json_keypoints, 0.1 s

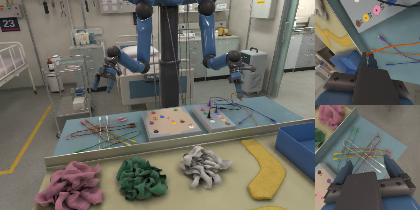R 431 -531 223, 45 -40 -80, -67 -74 0, 94. L 612 211 170, 51 -1 -86, -67 62 -41, 10. Base. Camera 1573 -434 630, -89 17 -42, 20 98 -3
{"right": {"points": [377.2, -482.9, 319.0, 468.8, -488.9, 222.9, 392.6, -573.7, 223.2]}, "left": {"points": [550.6, 212.1, 272.5, 602.2, 220.3, 163.5, 622.1, 201.6, 175.6]}, "base": [0.0, 0.0, 0.000]}

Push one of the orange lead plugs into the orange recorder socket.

{"right": {"points": [376.9, -482.9, 318.9, 468.5, -488.9, 222.9, 392.4, -573.7, 223.1]}, "left": {"points": [538.2, 205.7, 293.6, 586.0, 202.6, 183.1, 601.2, 192.1, 191.9]}, "base": [0.0, 0.1, 0.000]}
